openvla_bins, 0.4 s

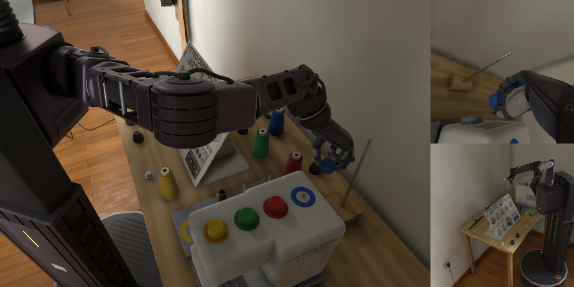R 250 43 661, -1 85 52, 98 11 -15, 24, tips 12 20 104, 20 56 105, 5 56 105, -8 35 47, -18 35 43. Base. Camera 769, -2 -70 -72

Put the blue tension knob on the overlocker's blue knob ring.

117 131 91 129 167 167 28 128 128 128 128 128 128 128 128 128 128 128 128 128 128 128 128 128 128
